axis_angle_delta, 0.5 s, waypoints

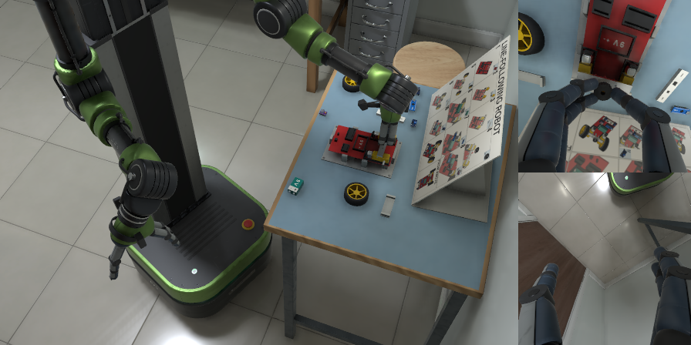R 395 -359 981, 0 0 -100, 17 99 0, 126, tips 0 -75 146, 12 74 147, -12 74 147. L 531 341 890, 1 -1 -100, -56 83 -1, 15, tips 0 16 145, 12 -17 147, -12 -16 147. Base. Camera 1031 -566 2059, -45 40 -80, 71 71 -5

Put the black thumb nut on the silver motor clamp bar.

right position: 0.0 0.0 0.0; thumb: 0.0 0.0 0.0; index: 0.0 0.0 0.0; middle: 0.0 0.0 0.0
left position: -0.2 0.2 -1.0; rotation: -0.92 -0.40 0.00 0.8; gripper: 0.1; thumb: 0.0 -0.9 -0.3; index: 0.0 0.8 -0.3; middle: 0.0 0.9 -0.3
base: 0.0 0.0 0.0
